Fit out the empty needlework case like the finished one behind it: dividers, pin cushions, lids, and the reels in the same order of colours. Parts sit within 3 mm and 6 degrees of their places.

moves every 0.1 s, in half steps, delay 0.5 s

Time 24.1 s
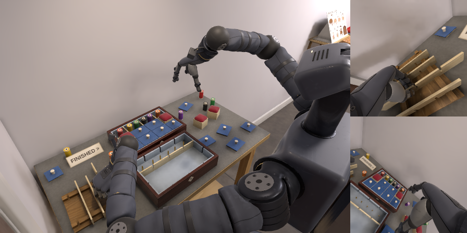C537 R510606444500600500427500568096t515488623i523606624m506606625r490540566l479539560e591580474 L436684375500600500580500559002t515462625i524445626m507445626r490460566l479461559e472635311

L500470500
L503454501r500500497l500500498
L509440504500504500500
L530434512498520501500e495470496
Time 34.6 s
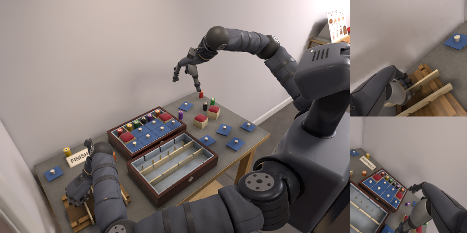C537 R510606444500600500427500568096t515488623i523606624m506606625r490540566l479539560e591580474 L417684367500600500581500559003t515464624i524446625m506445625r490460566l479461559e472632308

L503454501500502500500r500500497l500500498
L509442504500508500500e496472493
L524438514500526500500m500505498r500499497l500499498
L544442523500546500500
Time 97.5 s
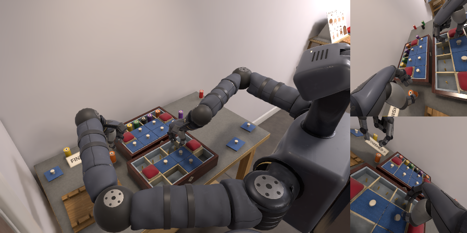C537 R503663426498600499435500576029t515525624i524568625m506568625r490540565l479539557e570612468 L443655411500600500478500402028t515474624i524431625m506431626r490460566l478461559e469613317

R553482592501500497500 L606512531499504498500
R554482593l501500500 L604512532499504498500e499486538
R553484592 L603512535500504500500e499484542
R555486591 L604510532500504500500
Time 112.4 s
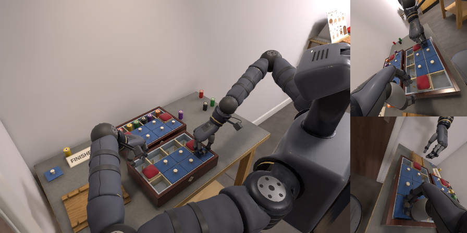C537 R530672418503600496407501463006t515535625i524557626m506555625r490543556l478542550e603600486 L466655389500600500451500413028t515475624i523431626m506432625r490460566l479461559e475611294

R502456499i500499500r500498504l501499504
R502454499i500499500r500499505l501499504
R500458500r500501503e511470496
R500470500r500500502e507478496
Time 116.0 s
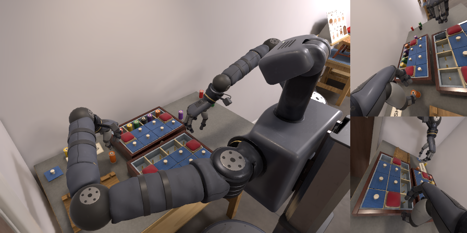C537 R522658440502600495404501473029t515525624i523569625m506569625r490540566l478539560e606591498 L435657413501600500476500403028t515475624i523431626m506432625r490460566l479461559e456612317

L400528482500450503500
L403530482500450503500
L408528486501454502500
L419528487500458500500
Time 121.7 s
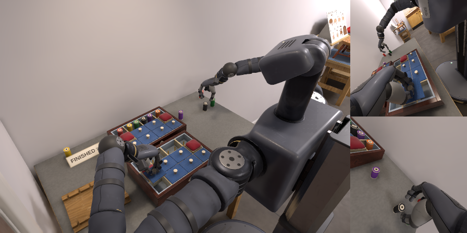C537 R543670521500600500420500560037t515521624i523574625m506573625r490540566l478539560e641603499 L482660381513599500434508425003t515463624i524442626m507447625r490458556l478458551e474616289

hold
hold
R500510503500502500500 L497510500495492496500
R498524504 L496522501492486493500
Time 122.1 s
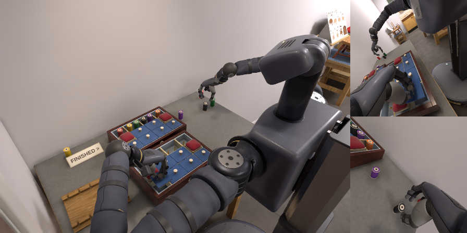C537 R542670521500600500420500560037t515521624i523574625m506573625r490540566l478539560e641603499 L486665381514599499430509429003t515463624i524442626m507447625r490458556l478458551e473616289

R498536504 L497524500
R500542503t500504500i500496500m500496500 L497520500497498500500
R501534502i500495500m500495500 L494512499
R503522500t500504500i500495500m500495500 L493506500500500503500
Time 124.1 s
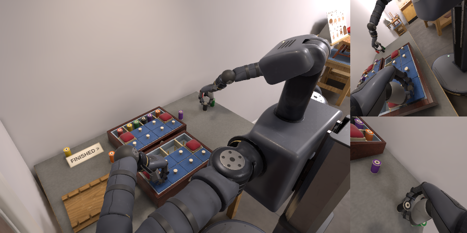C537 R542680522500600500420500560019t515529624i524563625m507562625r490540563l479540557e638607500 L486672381504600498434500425003t514463624i524442625m506447625r490458556l478458551e475617288

R477438455 Lt500503500i500497500m500496500
R463442433500496500500 Lt500504500i499496500m500495500
R454454417r500501499l500501499 L500496500t500511500i499489499m500486500r500500503l500501504
R452466411500496500500 L497486502500498500500t500509500i500492500r500501504l500501503
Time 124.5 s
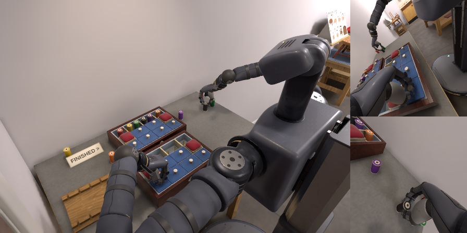C537 R542679521500600500420500560018t515528624i524562625m507561626r490541559l479540554e639607499 L486672381504600497434500424004t515464624i524442626m506447625r490458556l478458551e475617288

R453472408500494500500 L489474505500494500500t501502500i501500500m501496501r500502507l501502506
R451478407500494500500e433470500 L468460514500484500500t501506500i500496500m501494501r500500504l500501503
R449482406500496500500 L445452523500472500500i500495500m500494500r500500503l500500503
R449486406499496498500 L424456531500462500500r500500502l500500502
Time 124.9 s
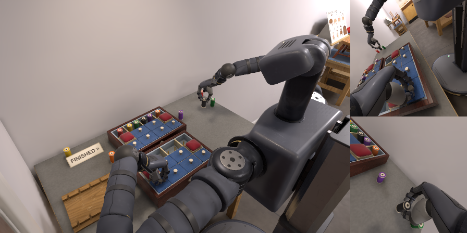C537 R537667512499600500419500559018t515528624i524562625m507561626r490541557l478541552e637601499 L486672381504600498435500424011t514467625i524438626m506443625r490458556l478458551e475618288

R450488405499494498500 L411464538500458500500i500498500
R450490405500494500500 L406474541500454503500r500500502
R450490405498494501500e411478476 L404480541500452503500r500500502l501500501
R450492405498494501500 L404484541501452502500r500501501
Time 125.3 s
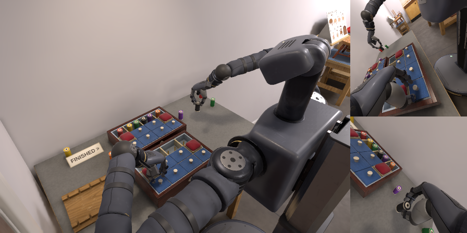C537 R527661492499600500417500556018t515528624i524562625m507561626r490542556l478542551e624595500 L482667382504600498439500420026t515474625i524432626m506433626r490459563l478461557e475617288

R449494406500496500500 L402488542501452502500r500501501
R450498405500496500500 L402494542500452503500
R450500405500494500500 L402498542501452504500
R451500409500494500500 L402500542501452504500
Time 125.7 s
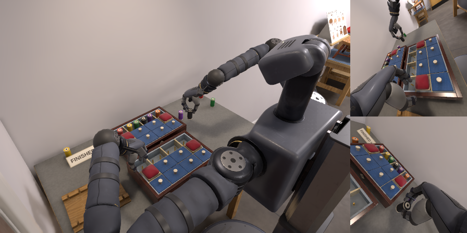C537 R516658471500600500415500553018t515528624i524562625m507561626r490542556l478542551e606591498 L464658390504600499467500406037t515479625i524427626m506427625r490459565l478461558e470616293

R456502416498496501500 L402502542500450503500e473484554
R464502430498496501500 L402504542500450503500
R471504447 L401506545501452504500
R482506466501498502500 L403512544500452503500
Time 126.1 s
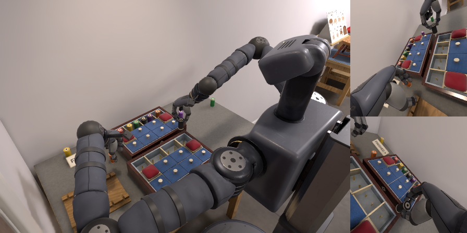C537 R505657450500600500413500550018t515528624i524562625m507561626r490542556l478542551e585587490 L442656399504600500503500400037t515479625i524427626m506427625r490460566l479461559e465614301

R490506480 L403514544498452504500
R496504491 L405520542498452504500
L406526541500452503500e483494589
R501500502 L413532537498456501500
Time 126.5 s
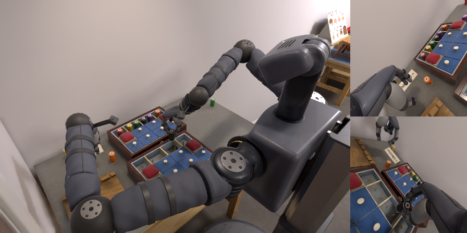C537 R495657432500600500411500547018t515528624i524562625m507561626r490542556l478542551e569587480 L420656408503600501539500408037t515479625i524427626m506427625r490460566l479461559e459612312

L423534534498462504500
L442538525498472504500
L460538517500480503500
L479532508498488501500
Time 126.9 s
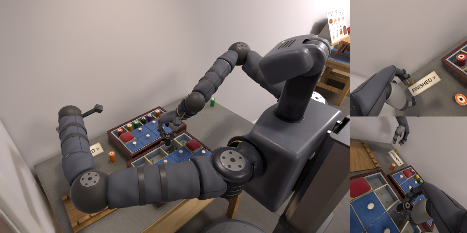C537 R492658426500600500411500546018t515528624i524562625m507561626r490542556l478542551e564588476 L399659418501600501569500428037t515479625i524427626m506427625r490460566l479461559e453611329

L491522504
L498512501
L500504500
hold
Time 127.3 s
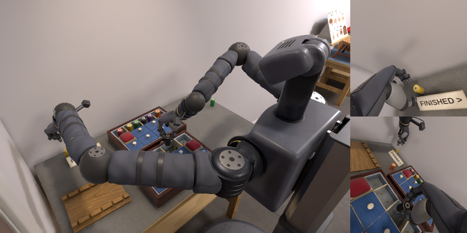C537 R492658427500600500411500546018t515528624i524562625m507561626r490542556l478542551e564588476 L383666425501600501587500450037t515479625i524427626m506427625r490460566l479461559e451612348

hold
hold
R500512500500500497500 L503510500
R498526501499500496500 L502522499
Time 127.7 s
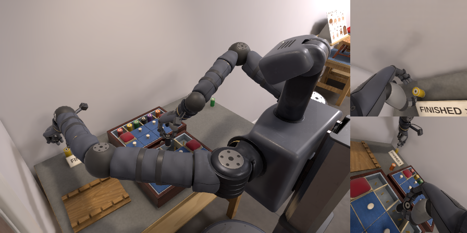C537 R492658427500600500411500546018t515528624i524562625m507561626r490542556l478542551e564588476 L379671426501600500589499455037t515479625i524427626m506427625r490460566l479461559e452615353

R498532501 L500532500
R500532500 L498536501t500495500i500505500m500504500
R502528499 L501530502501500502500m500505500
R502522499 L500516500t500495500i500506500
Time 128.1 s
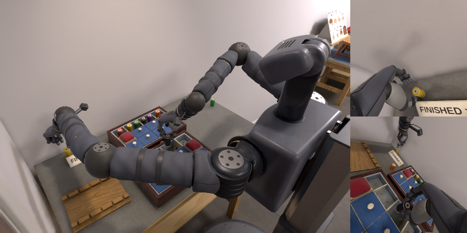C537 R492659427500600500411500546018t515528624i524562625m507561626r490542556l478542551e564588476 L379671426500600500589500455037t515479625i524427626m506427625r490460566l479461559e452615353

R502522499 L502506499t500495500i500506500m500505500
R500524500 L502502499t500495500i500506500m500505500
R501524502i499495499m499493497r499501499 Lt500495500i500506500m500505500
R501522502 L500500500t499500500i500501500m500505500
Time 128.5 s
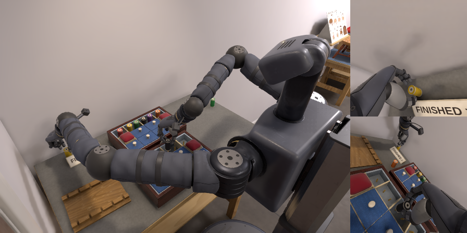C537 R492665427502600500411502546018t515528624i524562625m507561626r490542556l478542551e562592476 L379679426500600500589500455033t515477625i524429626m506429625r490460566l479461559e452618354

R500516500 Lm500505500
R500508500 Lt500495499i499504499m500501500
R500504500 Lt501489498i499506499m500501499r500500498l500500499
Rt501510498m500495498 Lt501490498i499505499m500500499r500500497l500500497
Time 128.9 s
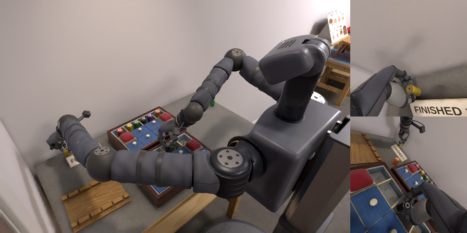C537 R492671427502600500411502546018t515528624i524562625m507561626r490542556l478542551e561595476 L379680426500600500589500455021t515472625i524436626m506435625r490460566l479461559e452619353

Rt501508498i499496499m500496498 Lt501490497i499505498m500502498r500500497
Rt501509498 Li499506498r500500497l501500498
Lt502491498i499507498r500500497l501499498
Ri500496499 Lt502492498r500500497l500499498
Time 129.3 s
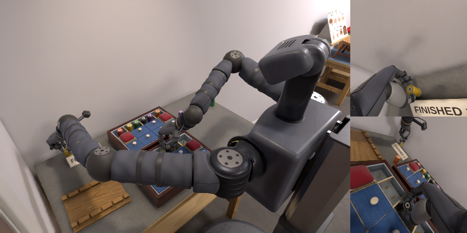C537 R492673427502600500411501546018t515528624i524562626m506561625r490543556l478542551e560597476 L379680426500600500589500455020t515473625i524437626m506438626r490460566l479461559e452619353

hold
Lr500500497l500500498
Rt500507498i499497499m500497499 L500498500
Rt500502500i500499500m500499500 L500486500t502491498m500502500r500499498l500499498
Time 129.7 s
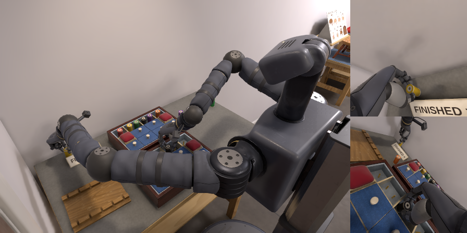C537 R492674427502600500411501546019t516528624i523562626m506561625r490543556l478542551e560597476 L380680426500600500589500455018t514470624i524437626m506437625r490460563l479461556e452619353

R500500500500502500500t500499500i500501500m500501500e500510503 L503472500e499480496
Rt500498500i500502500m500502500e499520506 L520452497500506500500
Rt500497500i500504500m500504500 L541438495500512500500r499499499l500500499
R502498499t500496500i500505500m500505500e501512504 L563438488500520500500
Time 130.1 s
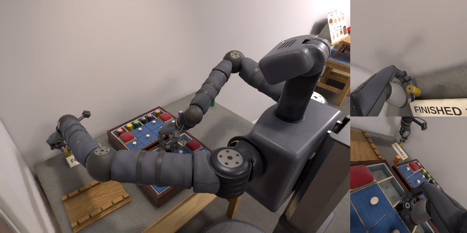C537 R492674427502600500411501546019t516528624i524562626m506561625r490543556l478542551e560597476 L380680426500600500589500455018t515470624i524437626m506437624r491460559l479460554e452619353

R503496500t500494500i500509500m500510500r500498504l501498502e502504503 L582446487500526500500t502490498m500503499r499499499
R505488506t500496500m500508500r500499503l501497503e506496505 L592458487499528498500t502489497i499508497r500499499
R510478517500502500500r500498507l500499504e517486513 L597466486499530498500t502488497m500504499
R525476541500504500500r500500504l500499503 L599472487502532499500r500499499
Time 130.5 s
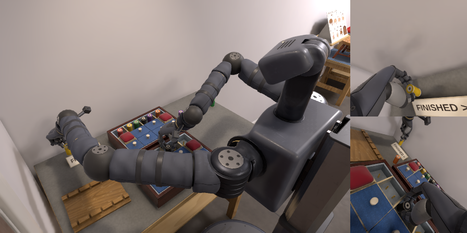C537 R492674427502600500411502546023t515526625i524564626m506563625r490543556l478542551e560599476 L382672426500600500588501452018t515470624i524437626m506437625r491459558l478459552e452615351

R540478565500506500500r500500503 L601476486500532497500i498508498r500499499
R549482583500506500500r500500502l501500502 L602478487499532498500m500503498l500499500
R553486590500508500500r500500502l501500502 L602482487499532498500
R555490591500508500500r500500502 L602486487499532498500
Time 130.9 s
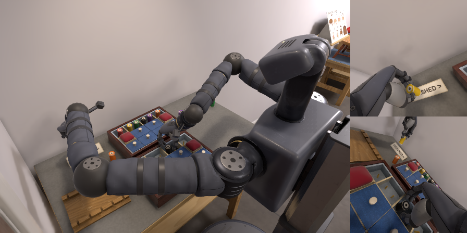C537 R492672428502600500412502547037t515520625i524573626m506573625r490541559l479539553e561600477 L400661423499600500577501436018t515470624i524437626m506437625r490458557l478459551e452610336

R553494590500508500500r500500502l500500502 L602488487499532498500
R553496590500508500500 L601490486502532499500
R555498591500508500500r500499501l500500502 L603494484502532499500
R555498591500510500500 L604498486499532498500
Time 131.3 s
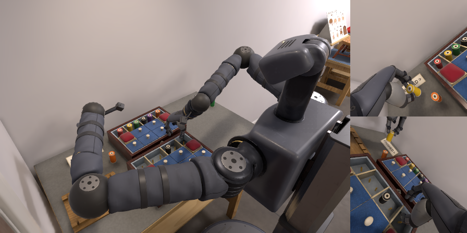C537 R501667443501600500414501551038t515520625i524573626m506573625r490541563l479539557e573596486 L422656420499600500560501420018t515470624i524437626m506438625r490457556l478458551e455609323

R553500590500510500500e589502517 L602500487499532498500e508496484
R552502591500508500500 L593504489499530498500
R553502593502508499500 L583508489499528498500
R555502591502508499500 L569512489500522497500t502490498m500502500
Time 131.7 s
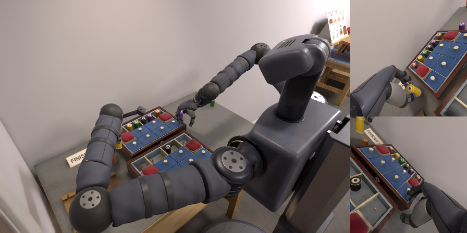C537 R513666463501600499417501556038t515520625i524573626m506573625r490541566l478539559e593596496 L444654417499600501539501408018t515470624i524437626m506438624r490457556l478458551e458610315

R553504590500508500500 L551516492500516497500t502492498i499507498m500501500
R553506590501508502500 L532516496500510500500
R553506593501510502500e567510490 L516514498500506500500m500502499
R552506591500510500500
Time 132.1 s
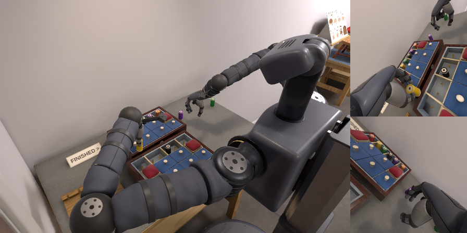C537 R523666480501600499421501561038t515520625i524573626m506573625r490540566l478539560e614597500 L464654415499600501519501402018t515470624i524437626m506438624r490457556l478458551e459610311

R552506588500508500500 L500502500
R550508585500508500500
R548510579500508500500
R540510568502506499500
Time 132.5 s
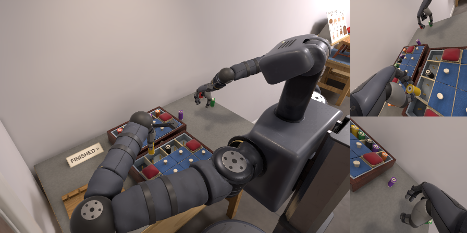C537 R537667503500600500425500566038t515520625i524573626m506573625r490540566l478539560e632601500 L476657413500600501506501400018t515470625i524437626m506437625r490457556l478458551e460611310

R531508552503504500500
R519508533
R510506517500502500500
R505504506
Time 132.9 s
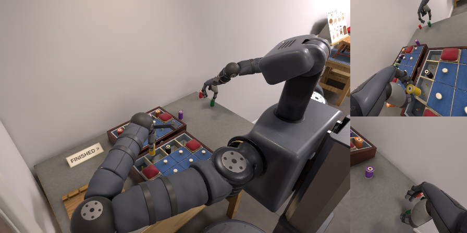C537 R548669522500600499430501571038t515520625i524573626m506573625r490540566l478539560e643604498 L476658413500600501505501400018t515470625i524437626m506437625r490457556l478458551e460612310

hold
R500500500
hold
hold
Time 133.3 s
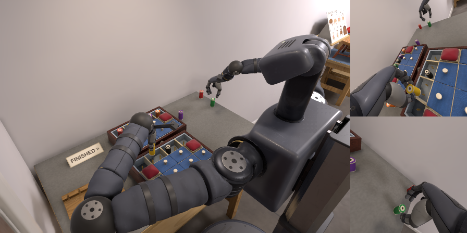C537 R554671532500600500431500573038t515520625i524573626m506573625r490540566l478539560e648606496 L476658413500600501505501400018t515470625i524437626m506437625r490457556l478458551e460612310

R499510498 L499514498498500494500
R500520497 L497528500497500490500
R500532497e492504503 L497532500
R500536500t500505500i500494500m500496500e492502503 L500532500
R500528500t500506500m500495500 L500528500
R503518500t500506500i500494500m500495500 L500522500
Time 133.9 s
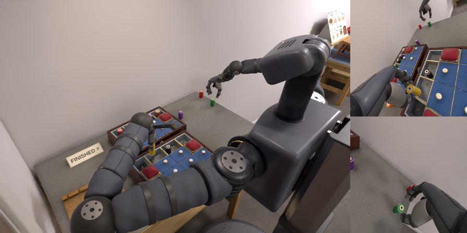C537 R554671533500600500432500573038t515520625i524573626m506573625r490540566l478539560e648606496 L476658413500600501505501400018t515470625i524437626m506437625r490457556l478458551e460612310

R500508500t500505500i500493500m500495500 L500520500
R500502500t500505500i500493500m500495500 L500524500
Rt500505500i500493500m500495500 L500524500
Rt500500499i500498500m500495500 L500522500
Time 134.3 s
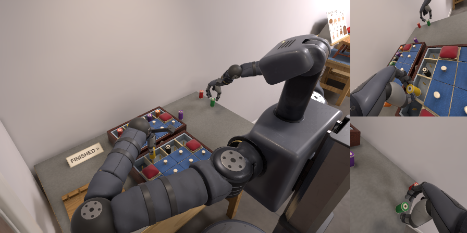C537 R554677533500600500432500573036t515521625i524572626m506572625r490540566l478539560e647607497 L476665413505600500505499400018t515470625i524437626m506437625r490457556l478458551e460613310

Rt500502499i499497499m500499500 L502516499
Rt500508498i499495498m500498499r500500499l501500499 L500510500
Rt501513497i499494498m500497498r500500497l501500497
Rt501513497i499494498m500496498
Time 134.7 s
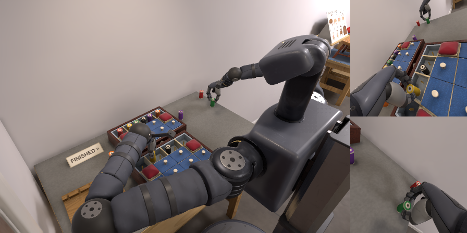C537 R554680532500600500432500573022t515528625i524564626m506566625r490540566l478539560e646608497 L476670413505600500505499400018t515470625i524437626m506437625r490457556l478458551e459614310

Rr500500497l501500497
Rr500500497l501501497
Ri499493498m500495498
Rr500500497l500500498
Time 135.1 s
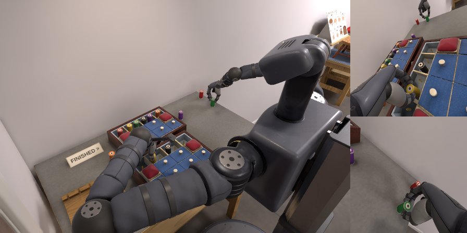C537 R554680533500600500432500573020t515528624i524561626m506563626r490540566l479539560e647608497 L476673413505600500505499400018t515470625i524437626m506438625r490457556l478458551e459615310

Rl500500498
Ri498494498r500501497l500500498
R500498500 Lt501493498i499506498m500501500
R500486500t502511497r500501498l500501498 Lt500498500i500502500m500501500
